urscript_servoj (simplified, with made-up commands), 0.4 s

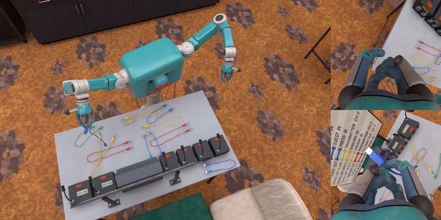R joints 22 114 27 90 -87 105 35, 345 -573 561, 56 -31 -77, -67 37 -64, 0, tips 0 16 97, 8 0 122, 0 -15 74, -6 0 120. L joints 82 118 -72 129 -70 63 6, 361 415 293, 38 -17 -91, 82 -38 42, 0, tips 0 -16 97, 12 0 123, 0 15 74, -12 0 123. Torso joints 498. Base. Camera 960 -478 1659, -39 25 -88, 51 86 1
right: servoj([0.3874, 1.9929, 0.4752, 1.5673, -1.5201, 1.8266, 0.6121])
right: rq_move(255)
right: set_thumb([0.000, 0.016, 0.097])
right: set_index([0.008, 0.000, 0.122])
right: set_middle([0.000, -0.015, 0.074])
right: set_ring([-0.006, 0.000, 0.120])
left: servoj([1.4249, 2.0528, -1.2505, 2.2501, -1.2304, 1.1036, 0.1020])
left: rq_move(255)
left: set_thumb([0.000, -0.016, 0.097])
left: set_index([0.012, 0.000, 0.123])
left: set_middle([0.000, 0.015, 0.074])
left: set_ring([-0.012, 0.000, 0.123])
set_torso([0.498])
set_base([0.000, 0.000, 0.0000])

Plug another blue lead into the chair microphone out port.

right: servoj([0.1347, 1.9748, 0.7479, 1.5524, -1.5512, 1.8500, 0.6116])
right: set_thumb([0.000, 0.023, 0.085])
right: set_index([-0.006, 0.000, 0.114])
right: set_middle([0.000, -0.017, 0.079])
right: set_ring([0.007, 0.000, 0.112])
left: servoj([1.4241, 2.0520, -1.2510, 2.2507, -1.2316, 1.1029, 0.1029])
left: set_thumb([0.000, -0.024, 0.084])
left: set_middle([0.000, 0.017, 0.078])
set_base([0.000, 0.000, -0.0002])
